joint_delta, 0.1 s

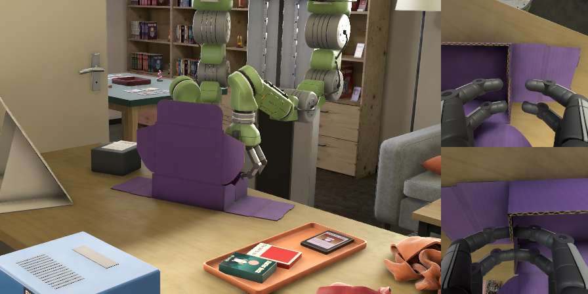R joints -10 -16 40 95 133 121 62, 510 -143 804, 39 -2 -92, 8 100 1, 0, tips 18 -9 130, 18 5 129, -18 6 128, -18 -5 129. L joints -13 2 60 53 119 151 36, 527 83 837, 0 -3 -100, 8 100 -3, 29, tips 19 22 130, 18 -24 131, -18 -18 131, -18 19 131. Torso joints 624. Base. Camera 1928 592 1283, -90 -36 -24, -38 92 2

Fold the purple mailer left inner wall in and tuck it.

R502509482484510481512500t500516489i500474480m500477483r500524482 L576489506507551507441495t500499500i500503500m500498500r500502500 T499 B500500500
